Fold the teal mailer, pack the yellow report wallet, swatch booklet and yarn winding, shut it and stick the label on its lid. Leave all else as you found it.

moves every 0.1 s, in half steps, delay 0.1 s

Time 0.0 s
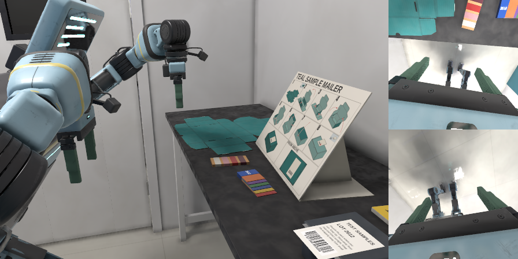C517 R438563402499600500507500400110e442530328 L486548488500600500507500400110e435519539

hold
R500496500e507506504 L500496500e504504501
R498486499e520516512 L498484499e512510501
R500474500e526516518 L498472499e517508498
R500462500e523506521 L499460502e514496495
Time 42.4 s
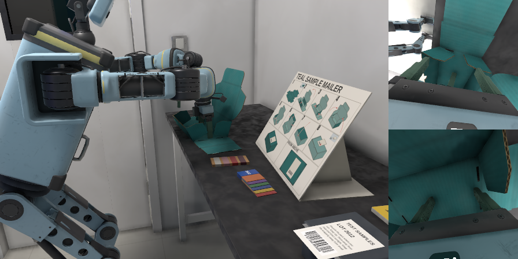C517 R507597554505600502529500404094e492531478 L492576590492597476595515529110e427526636

L479518494501498498500
L485518496501500498481
L501516502500500500500
L515514506499500502473
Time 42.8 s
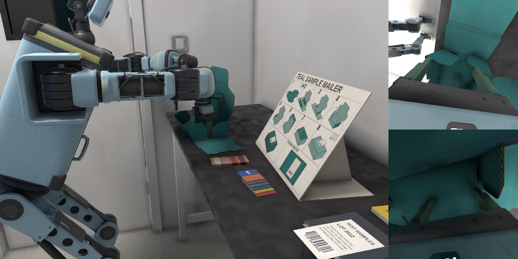C517 R507597554505600502529500404094e492531478 L488579589495597477595512529093e423527639

L521512508
L519512505499500502479
L519514507501500498500
L515516504502500494483
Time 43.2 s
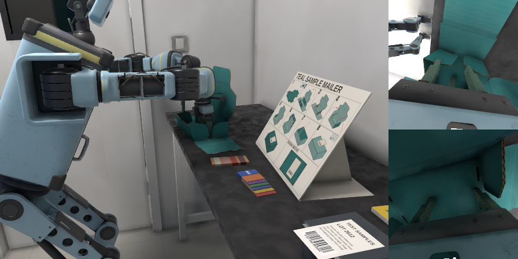C517 R507597554505600502529500404094e492531478 L491580590495597477595512530055e425528638

L515518506503500488500
L512516503506500487500
L507516504505500491500
hold
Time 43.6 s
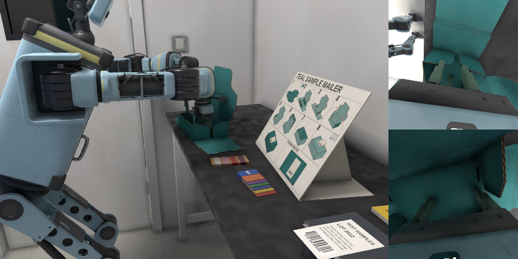C517 R507597554505600502529500404094e492531478 L493581591503598479595503530041e424528638

hold
R502474494498502499500
R501428490498500499500 L504514501
R506398479500500500500
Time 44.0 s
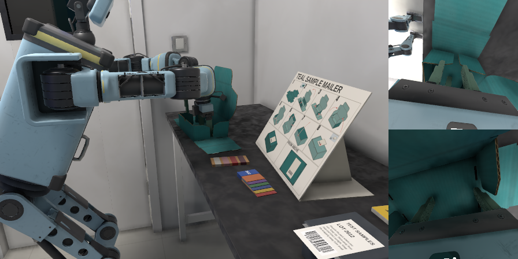C517 R507592553505600502529500404094e492530477 L493581591504598480595502530041e423528639

R511404461500500500460
R519430439499500502460
R526460420499500502460
R533482403499500502460e515482407
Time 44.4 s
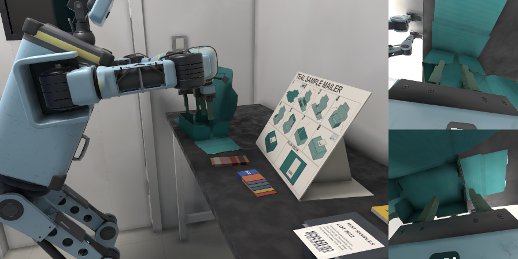C517 R510574543505600502530500405065e495519468 L493581591504598480595502530041e423528639

R535496398499500502460 Le502498499
R535504396497500503460
R534510399497500503471
R531518419
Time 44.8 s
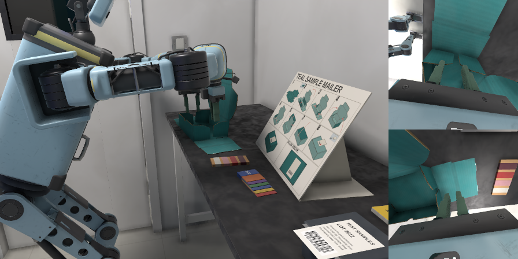C517 R517573520504600501530500405008e497517447 L493581591504598480595502530041e423527639

R526524443499500502500
R523528454499500504500
R524532453
R530550446497500503500
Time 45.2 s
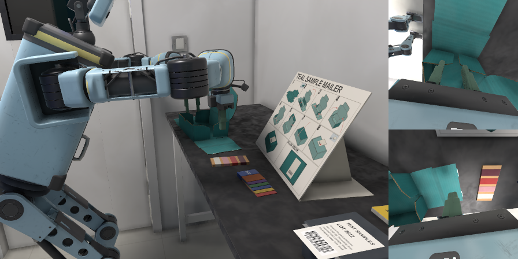C517 R522578507502600501530500405000e496520435 L493581591504598480595502530041e423527639

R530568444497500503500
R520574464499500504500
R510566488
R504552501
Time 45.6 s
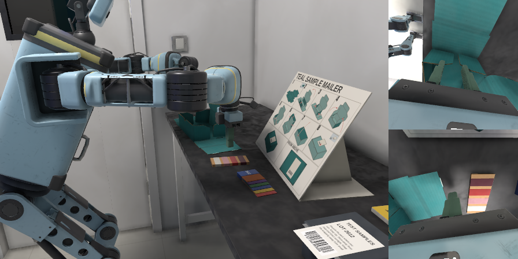C517 R527592498500600500530500405000e495527428 L493581591504598480595502530041e423527639

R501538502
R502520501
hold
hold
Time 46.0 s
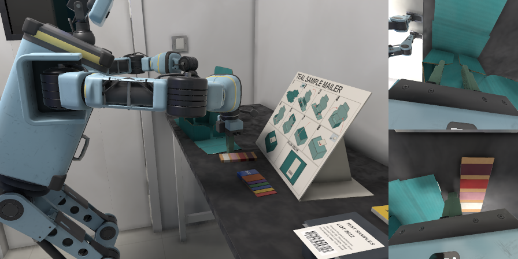C517 R527597498500600500530500405000e495530429 L493581591504598480595502530041e423527639

hold
R501508513
R500506523500498500500
R498506529
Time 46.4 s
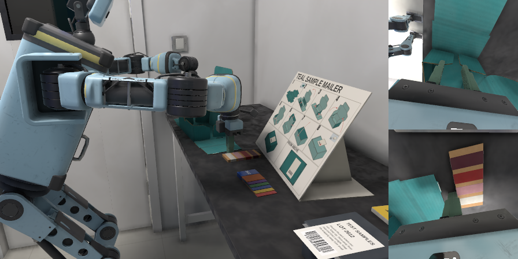C517 R527597499500600500530500405000e495530429 L493581591504598480595502530041e423527639

R497506524
R498504516 L503514503
R499502510 L503514505
R498492508e501488502
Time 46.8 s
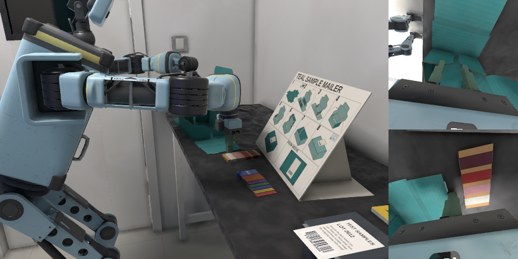C517 R526597502500600500531500405000e496530432 L493581591504598480595502530041e423527639

R498480506
R499466510
R498460514
R496460522
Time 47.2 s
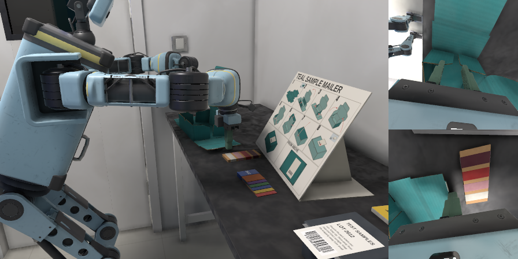C517 R526592503500600500531500405000e496528433 L494581591504598480595502530041e423527639

R494464523
R494472523500498500500
R495482519
hold
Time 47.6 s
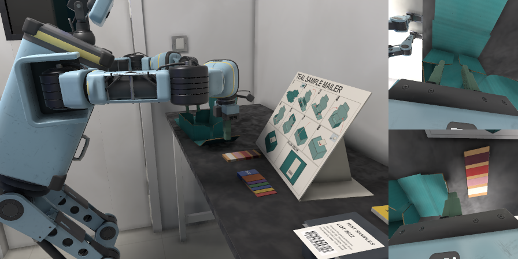C517 R525586506500600499531499405000e497524435 L494581592504598480595502530041e423527639

R497500510
hold
hold
hold
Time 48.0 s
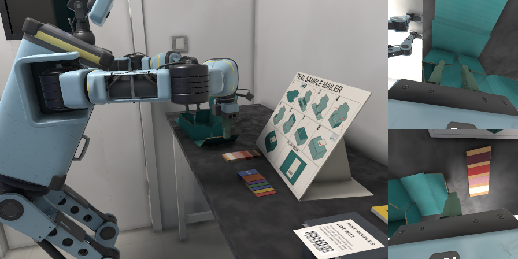C517 R525585507500600499531499405000e497524436 L494581592504598480595502530041e423527639

hold
R510524480 L499516502
R518546459502498501500 L499516504
R513556466508498502500
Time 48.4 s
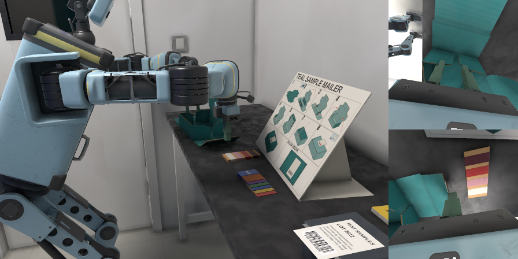C517 R526588504500600499531499405000e496525434 L494581592505598480595502530041e423527639

R505550489511498505500 L501516502
R500530508513500506500
R498506514513500504500
R498484516519500505500
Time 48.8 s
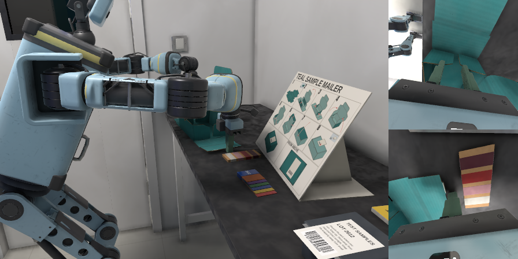C517 R526596502497600508532508406000e495531429 L494581592504598480595502530041e423527639

R496472515523500508500
R494464521521500508500
R490464528513500506522
R488472534500500500500
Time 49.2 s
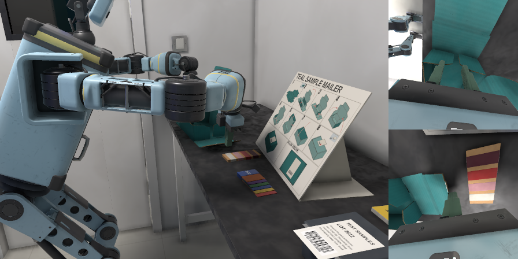C517 R525590505493597522531523408000e494531425 L494581592504598480595502530041e423527639

R488486534485498496538
R490498535475498493500
R491506531474500491500e513476566
R492528521481500493500
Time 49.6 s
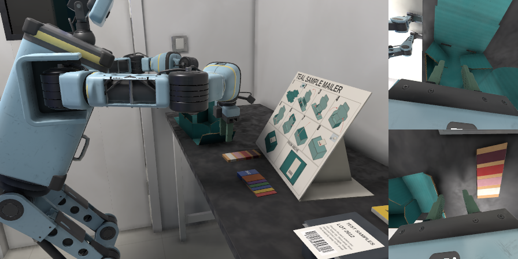C517 R524586511496599511532511406044e496527432 L493582592504598480595502530042e423528639

R495544511
R499536504501498502500
R498522506507498504500
R497504512513500506500
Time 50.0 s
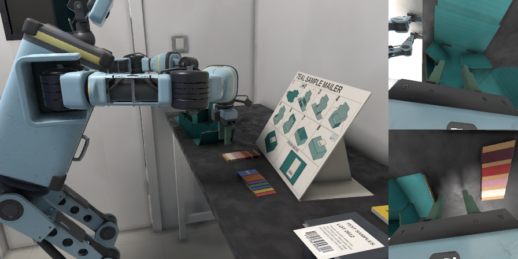C517 R523591512497600508532509406044e497527437 L493582592504598480595503530042e423528639

R493486519519500507504
R492474523525500509500
R491468526528500510507
R492472529530500510500
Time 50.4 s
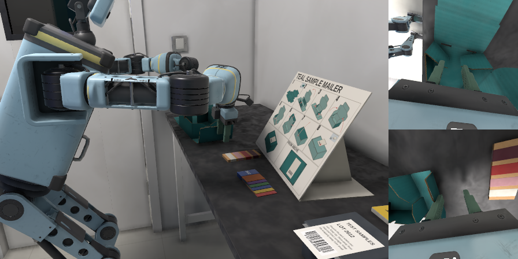C517 R522587516492597525531526409054e496529433 L493582592503598480595503530042e423528639

R491478531529500508500
R494488523519500505500
hold
R499500502
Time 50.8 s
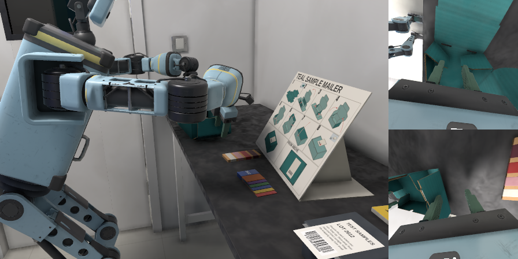C517 R520583521487591540529542414054e495532429 L493582592503598480595503530042e423528639

hold
hold
hold
L501512513
L497512526
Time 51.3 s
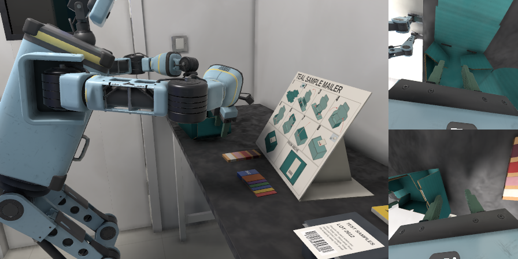C517 R520582521487591540529542414054e495532429 L493582592503598480596503529042e423528639

L495512534
R501500504 L493512533
R499498512502502501500 L496514524
R497494524504504501500
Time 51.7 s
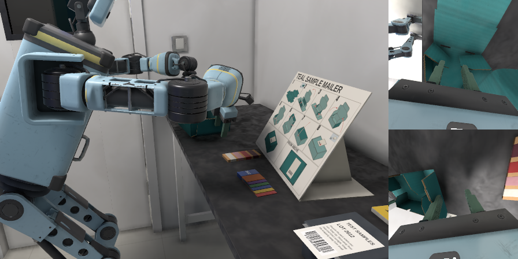C517 R520582521487591540529542414055e495533429 L492581598504598479595502530041e420528641

R493496533509504505500
R492502537513502506500
R493504525510500503500
hold
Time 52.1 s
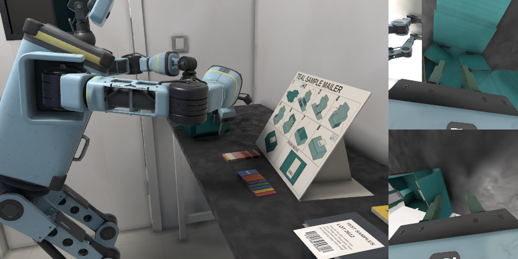C517 R518582527485587547526549417054e495534431 L492581598504598479595502530041e420528641

R499502504502500501500
hold
R501502504
R501500513
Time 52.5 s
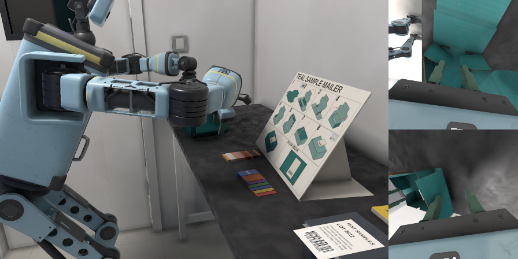C517 R518582528486586548526550417054e495535431 L492581598504598479595502530041e420528641

R498498522504500501500 L499516504
R495500532506500502500
R493504531507500504500
R496504522
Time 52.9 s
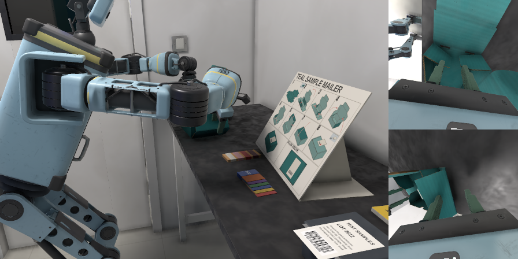C517 R517581533484585551525553419055e496536433 L492581598504598479595502530041e420528641

hold
L499516504
hold
R500504506502502501500
R497512518512502503500
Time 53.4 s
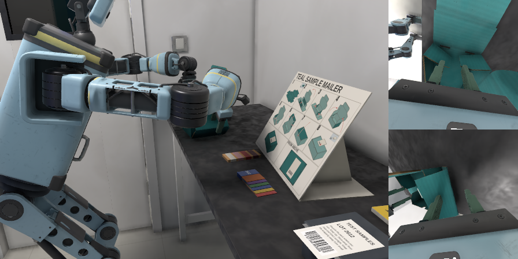C517 R517581534483584552525555420055e496537435 L492581598504598479595502530041e420528641

R493520531521500506500e494528498
R492514537
R491500539498500499500
R489490540483500495500
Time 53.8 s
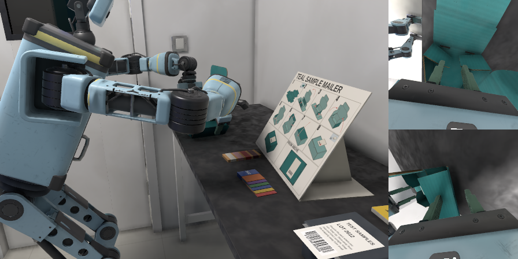C517 R515583539481577560523563426055e495540435 L492581598504598479595502530041e419528641

R488484542471500492500
R489488540466500488500
R491494539466500488492
R493498533471502492500
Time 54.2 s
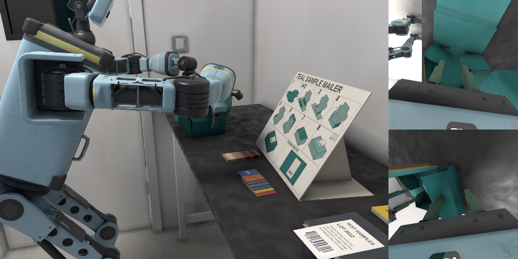C517 R513580547486588546526548416055e497533449 L492581598504598479595502530041e420528641

R494500528477502494492
R497502520483500493500
R498506516485500494500
R500510508481500495500
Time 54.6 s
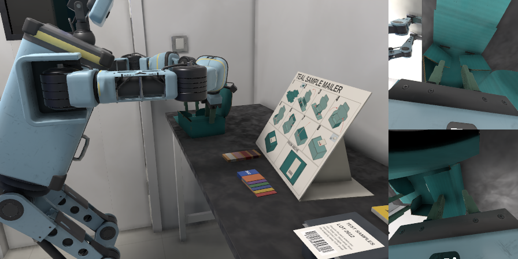C517 R511580553491595530528531409043e496527462 L492581598504598479595502530041e420528641

R499516504475500493500
R500522500471500492500
R502524499471500492500
R502516501481500495500
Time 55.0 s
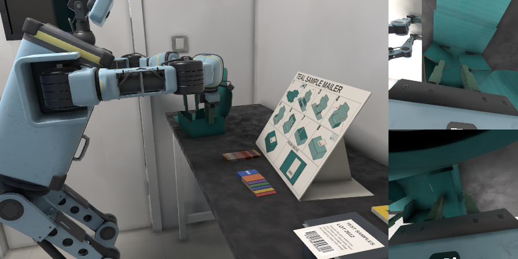C517 R511583554496599513529514405043e494524472 L492581598504598479595502530041e420528641

R502508501
hold
hold
hold
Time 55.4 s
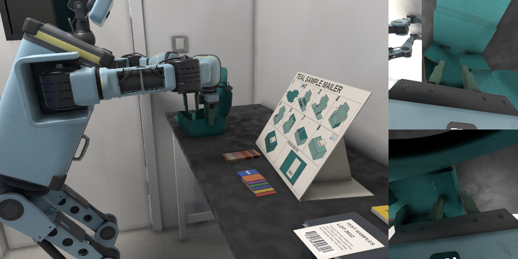C517 R511584554498600505529505405043e492524477 L492581598504598479595502530041e420528641

R502508501500500492500
R502512501498500483500
R504514501498502479500
R503514503500502479497
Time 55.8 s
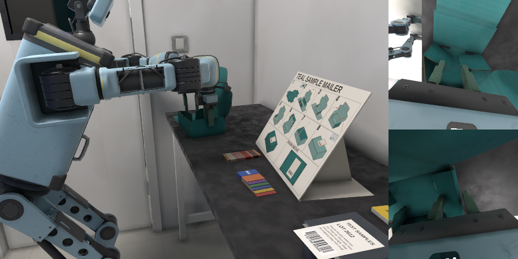C517 R511586553504600505530503405043e492523476 L492581598504598479595502530041e420528641

R502518501505500474500
R502522499509500467500
R502522499510500463500 L499516504
R502520499510500463496
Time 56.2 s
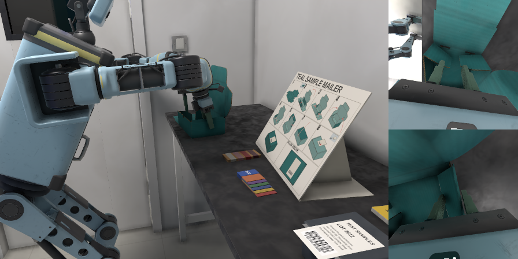C517 R511589553524597508529500404040e493521474 L492581598504598479595502530041e420528641

R502518501510500463500
R502514501510500465482
R504506495506498479500e501492498
R503504490502500494490
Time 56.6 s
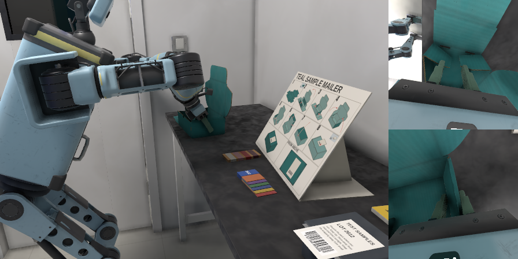C517 R511592553550585515529500404025e494520472 L492581598504598479595502530041e419528641

R505502489500502500490
R505500491498500501491
R504498495498500501493
R503498497498500501495
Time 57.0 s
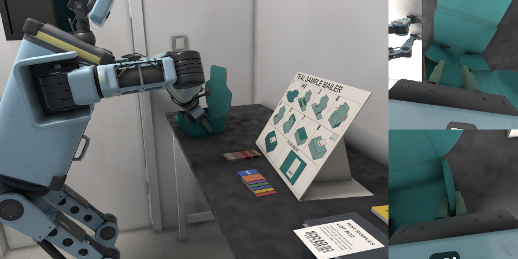C517 R512592552552584517529501404011e494519471 L492581599504598479595502530041e419528641

R502498499498500499495
hold
R502498499
hold
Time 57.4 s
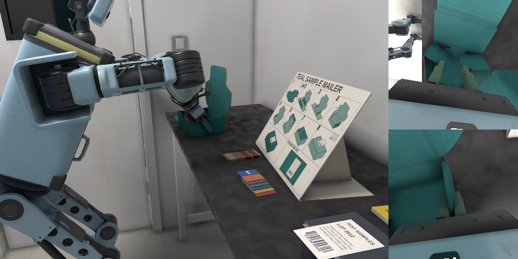C517 R512592551552584516529500404008e494519471 L492581599504598479595502530041e419528641

hold
hold
R502498499500500500508
R502500499
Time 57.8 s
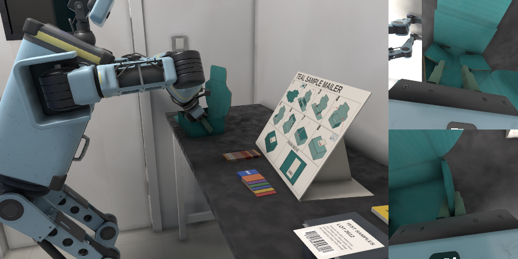C517 R512592551553584516529500404008e494519471 L492581599504598479595502530041e419528641

R502512499
R502522499499500502500
R502532499
R502536499499500502508
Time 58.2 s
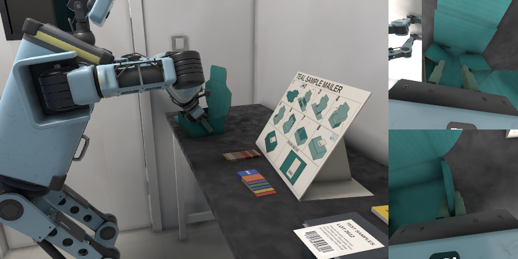C517 R512593551553583516529500404009e494520471 L492581599505598479595502530041e420528641

R502540499
R504542499
R504540499
R504542499
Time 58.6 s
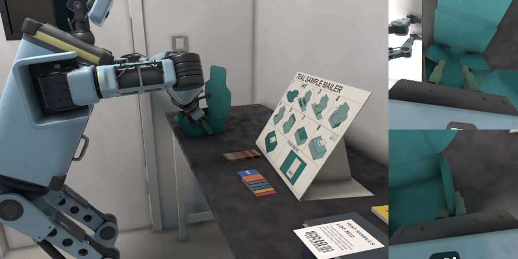C517 R511595551551584516529501404010e494521471 L492581599505598479595502530041e420528641

hold
R506542500
hold
hold
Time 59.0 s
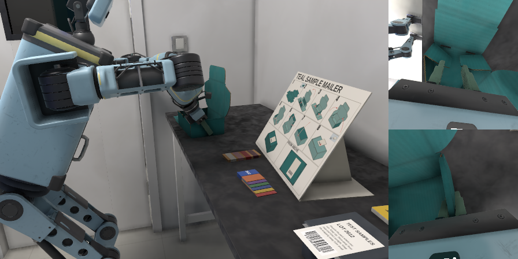C517 R511595551550585516529501404010e494521471 L492582598504598479595502530040e420528641

R506520500500498494490 L499514512502506501500
R506504500 L497512520502512501500
R506500500 L493510525501514502500
L491504526502512501460
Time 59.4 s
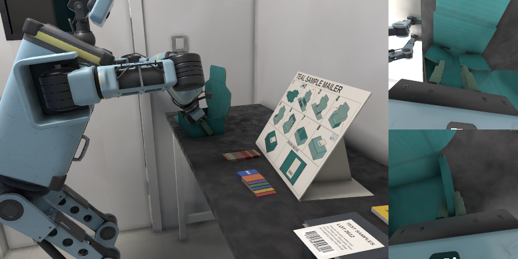C517 R511595551550585516529501404009e494521471 L492581600504598479597502526039e419528641

L489480526507506498500
R505500497 L487454525512502495500
R509502484 L477454531514520494500
R513504468 L467476538512544493500e462482517
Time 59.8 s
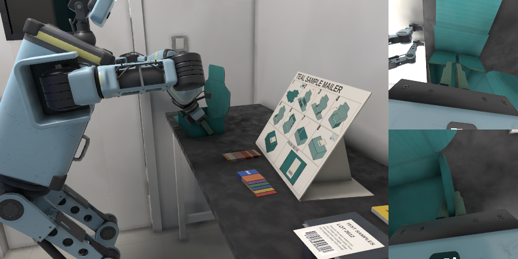C517 R512594551552584516529500404009e494521471 L489576605504598483598500521002e416526643

R513504460 L463492544510556494500e465488515
R514504458 L467498543510560494500
R514504458 L483508531509564496500
R516504459 L503512519507568496500
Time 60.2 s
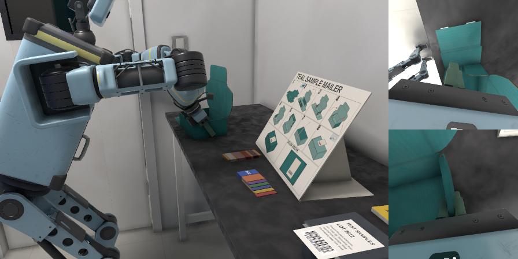C517 R514594544552584516530500404009e496520463 L482573614503599489598495483000e408523646

R516504459 L515520513507570498500
R514504458 L522524512507570498500
R514504458 L526524511505572495500
R513504462 L525524513505570495500e517502492
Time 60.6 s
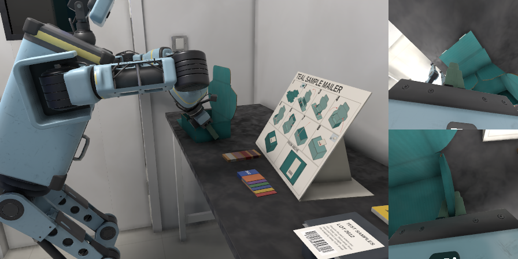C517 R517594535552584516529500404009e497519455 L484577617501600493577495436000e411525645

R509504475 L520522526507566496500
L515520535505560497500
L507516527502540499500
R502504499 L504508516502520499500
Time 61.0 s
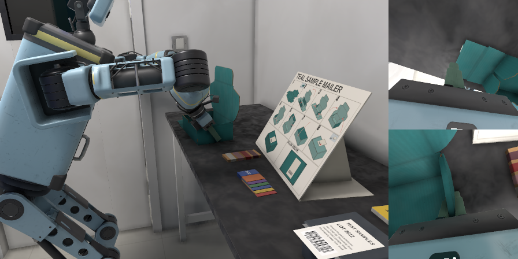C517 R518594530552584516529500404009e497518450 L488581622500600496537496407000e414526644

L502502507502508499500
hold
hold
hold
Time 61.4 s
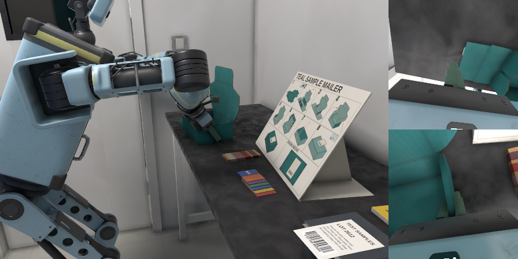C517 R518594530552584516530500404009e497518450 L489582625501600497528497404000e414526644

hold
L499500498
hold
L498500499
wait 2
